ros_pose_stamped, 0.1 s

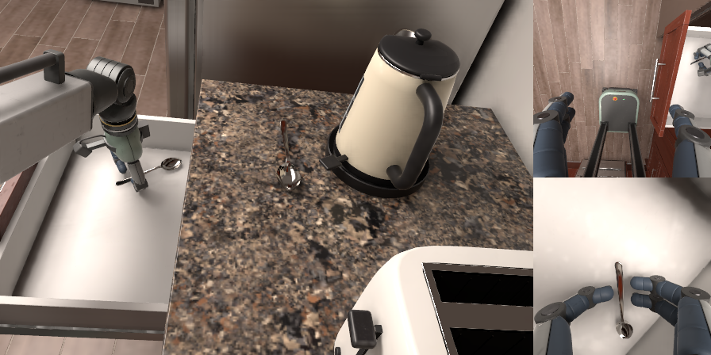R 643 -361 775, 13 -4 -99, 85 52 10, 20, tips 0 -19 129, 12 18 131, -12 18 130. L 555 -14 1101, 0 0 -100, 0 -100 0, 126, tips 0 75 145, 12 -74 147, -12 -74 147. Camera 15 -528 1435, 70 -10 -71, -2 -99 13
right_pose: {position: {x: 0.6426, y: -0.3606, z: 0.7747}, orientation: {x: 0.489, y: 0.869, z: 0.017, w: 0.068}}
right_gripper: {position: 0.0199}
right_thumb: {thumb_x: 0.0000, thumb_y: -0.0190, thumb_z: 0.1293}
right_index: {index_x: 0.0115, index_y: 0.0179, index_z: 0.1306}
right_middle: {middle_x: -0.0115, middle_y: 0.0180, middle_z: 0.1304}
left_pose: {position: {x: 0.5554, y: -0.0144, z: 1.1011}, orientation: {x: -1.000, y: 0.000, z: 0.000, w: 0.001}}
left_gripper: {position: 0.1261}
left_thumb: {thumb_x: 0.0000, thumb_y: 0.0752, thumb_z: 0.1454}
left_index: {index_x: 0.0115, index_y: -0.0741, index_z: 0.1465}
left_middle: {middle_x: -0.0115, middle_y: -0.0741, middle_z: 0.1465}

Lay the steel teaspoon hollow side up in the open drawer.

right_pose: {position: {x: 0.6427, y: -0.3609, z: 0.7677}, orientation: {x: 0.489, y: 0.869, z: 0.018, w: 0.070}}
right_gripper: {position: 0.0202}
right_thumb: {thumb_x: 0.0000, thumb_y: -0.0191, thumb_z: 0.1290}
right_index: {index_x: 0.0115, index_y: 0.0180, index_z: 0.1302}
right_middle: {middle_x: -0.0115, middle_y: 0.0182, middle_z: 0.1302}
left_pose: {position: {x: 0.5555, y: -0.0146, z: 1.1011}, orientation: {x: -1.000, y: 0.000, z: 0.000, w: 0.001}}
